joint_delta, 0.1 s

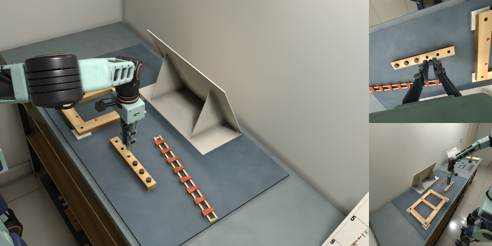R joints 65 63 67 115 107 -59 -140, 456 -113 91, 1 0 -100, 1 100 0, 15. Torso joints 455. Base. Camera 11 -841 974, 50 54 -68, 79 -61 10

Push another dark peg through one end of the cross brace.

R440506512481507480545495
